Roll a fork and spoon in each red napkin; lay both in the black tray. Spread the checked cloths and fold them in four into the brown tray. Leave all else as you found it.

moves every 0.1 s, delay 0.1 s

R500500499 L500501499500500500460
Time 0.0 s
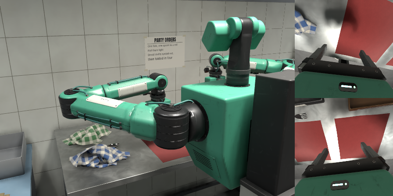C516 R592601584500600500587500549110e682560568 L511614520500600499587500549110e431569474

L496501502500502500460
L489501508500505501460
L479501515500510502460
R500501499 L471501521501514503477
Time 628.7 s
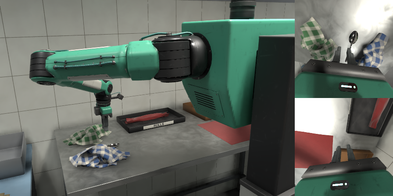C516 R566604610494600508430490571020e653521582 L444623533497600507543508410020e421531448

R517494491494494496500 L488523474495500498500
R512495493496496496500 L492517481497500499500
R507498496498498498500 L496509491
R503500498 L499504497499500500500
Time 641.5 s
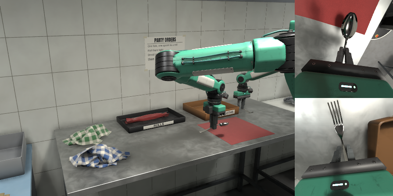C516 R661643668500600500408500460020e720548608 L580627544500600500548500412007e521537481

R500501499500500500496
hold
R500500499500500500497
hold
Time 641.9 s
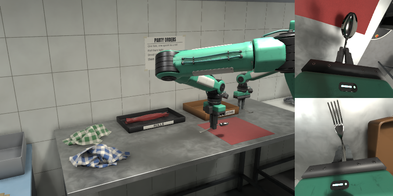C516 R661644668500600500408500460012e720549608 L580627544500600500548500412007e521537481

R501500499500500500497
hold
hold
hold
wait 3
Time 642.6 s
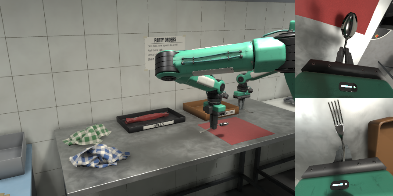C516 R662644668500600500408500460007e720549608 L580627544500600500548500412007e521537481

hold
R501492498
R502484496
R504476491501501500500e516480505
R505474485500503500500e519476505
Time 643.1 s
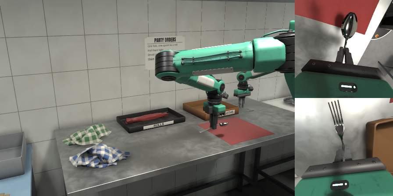C516 R662639667500600500408500460007e723546609 L580627544500600500548500412007e521537481

R506475477500507500500e525478503
R506482470500511500500
R506485467500514500500
R507487465499514500500
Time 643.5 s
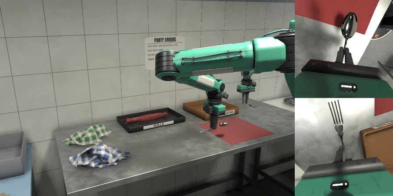C516 R664629656500600501404500472007e734537610 L580627544500600500548500412007e521537481

R507487465499514499500
R507487464499514499500e519487498
R505488464500514500500e516489498
R503491464500514500500e513491498
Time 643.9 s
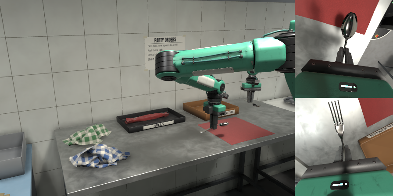C516 R666624641500600500400500493007e743532609 L580628544500600500548500412007e521537481

R497495466499514500500
R492499466499515500500
R486502466500515499500
R483504466500515499500
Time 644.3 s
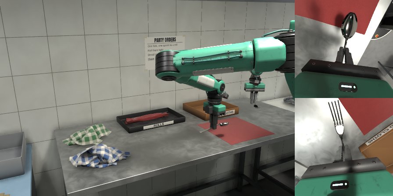C516 R664622627500600500401500515007e747529609 L580627544500600500548500412007e521537482

R482505467500516500500
R483506467500516500500e482502503
R483506467499516500500
R482505467500516500500
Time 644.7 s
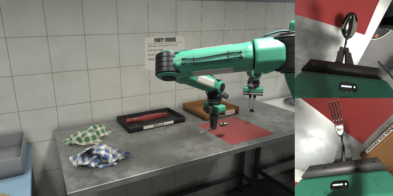C516 R656624613500600500407500538007e741531610 L580628544500600500548500412007e521537481

R482505467500515500500
R482505466500515500500
R482505467500516500500
R483506466500516500500
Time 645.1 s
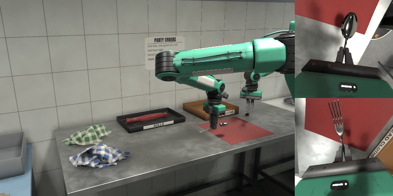C516 R647626599500600500419500558007e732534611 L580627544500600500548500412007e521537481

R483507467500516500500
R483508468500515500500e475510498
R484511467500514500500e474511497
R485513468500512501500
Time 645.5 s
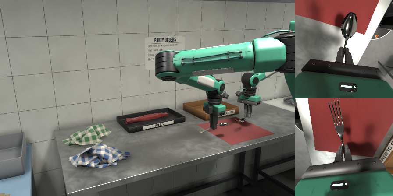C516 R639629585500600500434500576007e722539610 L580627544500600500548500412007e521537481

R485515468500511501500
R485514470500511500500
R488512476500510500500 L501500499
R492509483500507500500
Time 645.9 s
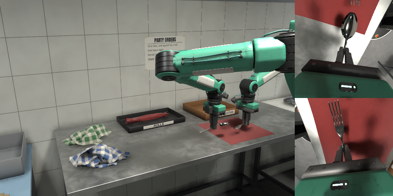C516 R632635572500600500448500586007e711546608 L580627543500600500548500412007e521537482

R497505490
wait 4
R501501500
hold
hold
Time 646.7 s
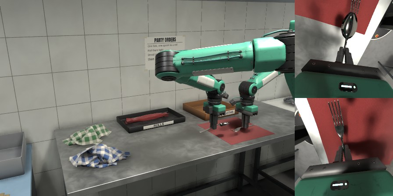C516 R631637569500600500452500588007e708549607 L580627543500600500548500412007e521537481

R501501499
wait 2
R501502499
R500505500
R500508500
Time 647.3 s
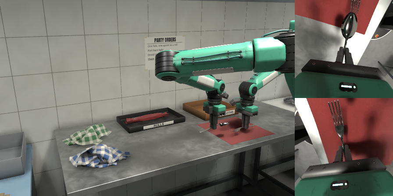C516 R631637569500600500452500588007e708549607 L580627543500600500548500412007e521537481

R500509500
R501510500
R501509500
R500507500
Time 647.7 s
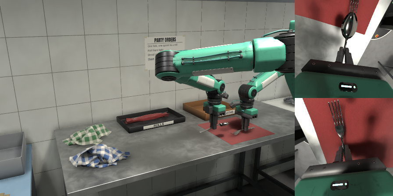C516 R631641569500600500452501588007e707551606 L580627543500600500548500412007e521537481

R500506499
hold
hold
hold
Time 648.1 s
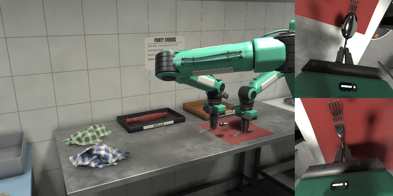C516 R630643569500600500452501588007e707553606 L580627543500600500548500412007e521537482

R501501500501500500508
hold
hold
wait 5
R501493500500500500508e499493502
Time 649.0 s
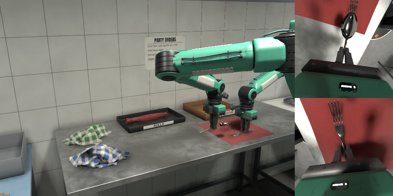C516 R631643569500600500452500588015e707552606 L580627543500600500548500412007e521537482

R502485500e502488504 L502501500
R508480499500501501500e509487505 L508501502
R515481499e516487506 L517502505
R524487499499501501500 L527503509
